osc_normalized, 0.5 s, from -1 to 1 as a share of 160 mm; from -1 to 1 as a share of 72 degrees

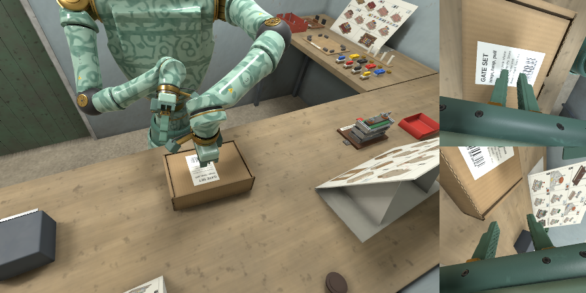R 475 -14 144, 80 -18 -56, 59 9 81, 45. L 540 92 111, -16 -3 -99, -98 -15 16, 16. Base. Camera 943 46 624, -65 15 -74, 17 98 6

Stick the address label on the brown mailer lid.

[0.132, -0.355, 0.079, -0.001, 0.029, -0.003, 0.09, -0.193, -0.025, -0.140, 0.016, -0.130, -0.001, 0.71, 0.000, 0.000, 0.000]
